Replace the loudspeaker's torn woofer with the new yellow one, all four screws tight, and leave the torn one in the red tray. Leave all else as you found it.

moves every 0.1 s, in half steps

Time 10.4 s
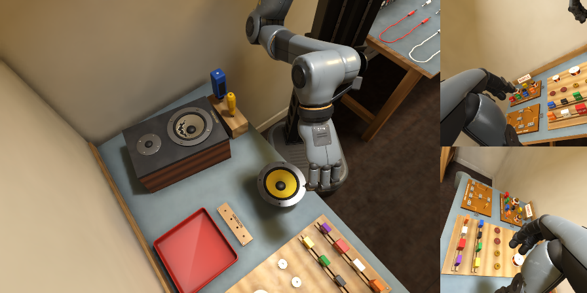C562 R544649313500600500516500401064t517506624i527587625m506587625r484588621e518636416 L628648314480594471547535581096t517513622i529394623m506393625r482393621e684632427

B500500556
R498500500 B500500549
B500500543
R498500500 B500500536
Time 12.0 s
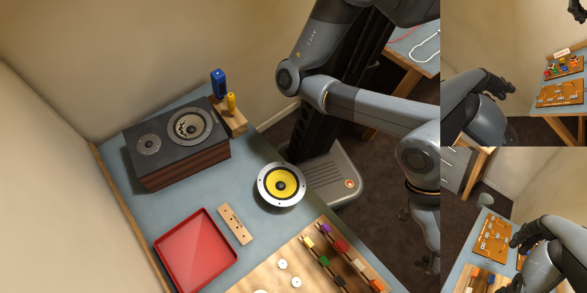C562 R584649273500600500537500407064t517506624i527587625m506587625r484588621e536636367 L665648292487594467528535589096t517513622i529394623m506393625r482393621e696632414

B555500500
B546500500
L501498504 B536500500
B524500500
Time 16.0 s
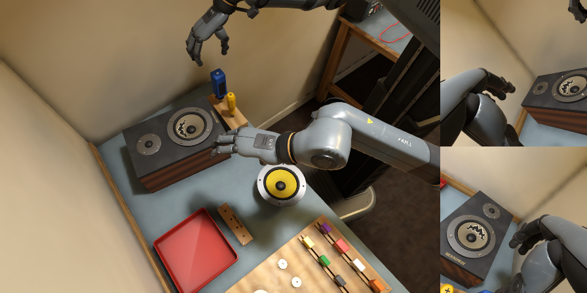C562 R479649410500600500407500464064t517506624i527587625m506587625r484588621e575636456 L497648328467594513589535470096t517513622i529394623m506393625r482393621e619632295

R502500498 B500500463
B500500469
B500500475
L502500498 B500500481
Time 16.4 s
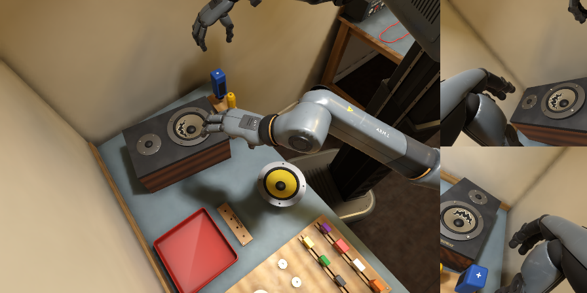C562 R483649423500600500403500474064t517506624i527587625m506587625r484588621e582636459 L492648340469594517585535462096t517513622i529394623m506393625r482393621e610632295

B500500487
R500498498500498500500
hold
R500500498
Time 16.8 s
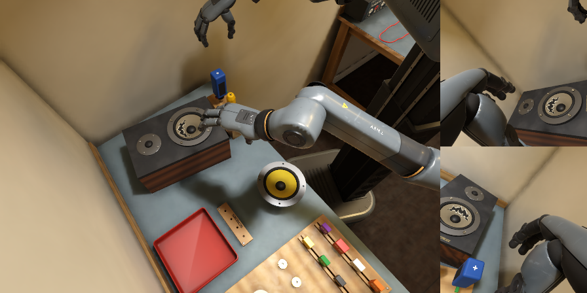C562 R483648426500600500403500475064t517506624i527587625m506587625r484588621e583636460 L491648343469594517584535460096t517513622i529394623m506393625r482393621e608632295

hold
R500500500
hold
hold
R500502500 L500502500
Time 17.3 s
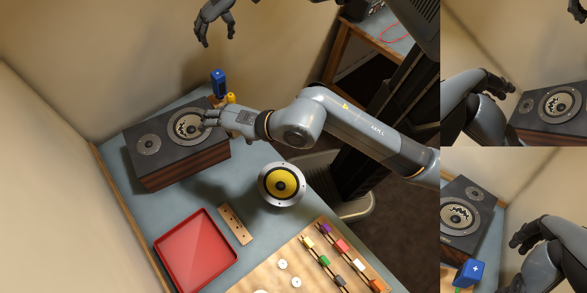C562 R483649426500600500403500475064t517506624i527587625m506587625r484588621e583636460 L491648342469593517584535460096t517513622i529394623m506393625r482393621e608632295

R500510500e500512500 L500510500e500512500
R500526500e500528500 L500526500e500528500
R500542500e502540500 L500542500e500540500
R500552500e504542499 L500552500e502542502
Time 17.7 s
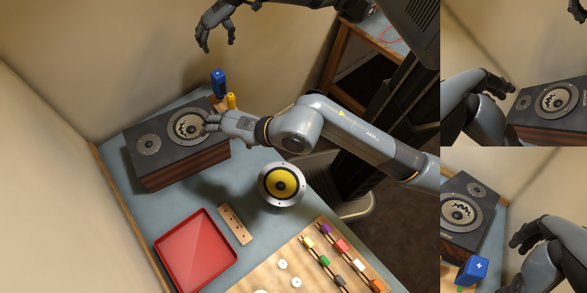C562 R483656426500600500403500475064t517506624i527587625m506587625r484588621e583641460 L491655342469593517584535460096t517513622i529394623m506393625r482393621e608637295

R500550500e504542499 L500550500e502542502
R500542500e500540500 L500542500e500540500
R502538500e498540500 L500538500e500540500
R500528500e496540501 L500530500e498540498
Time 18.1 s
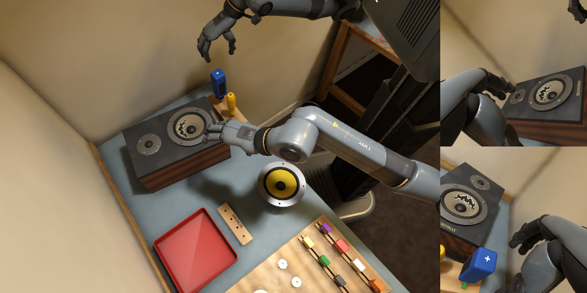C562 R483665426500600500403500475064t517506624i527587625m506587625r484588621e584650460 L491665342469594517584535460096t517513622i529394623m506393625r482393621e608646295

R500514500e494528501 L500514500e498526498
hold
hold
hold
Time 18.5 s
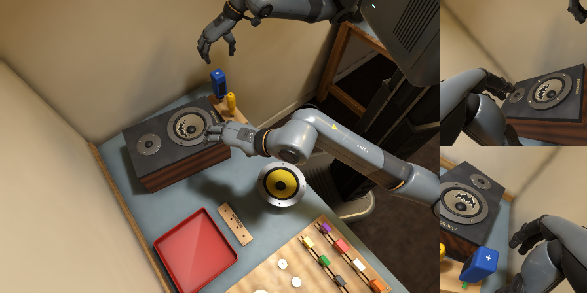C562 R483666426500600500403500475064t517506624i527587625m506587625r484588621e583653460 L491666342469593517584535460096t517513622i529394623m506393625r482393621e608650295

hold
R499502496500496500500
R498502490500490500500
R495500483500484500500
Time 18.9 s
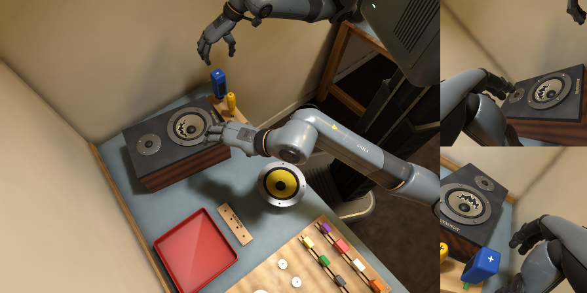C562 R483666424500600500404500470064t517506624i527587625m506587625r484588621e583653460 L491666342469593517584535460096t517513622i529394623m506393625r482393621e608650295

R494502477500476500500
R492504475500474500500
R494508475500474500500
R497516480500480500500
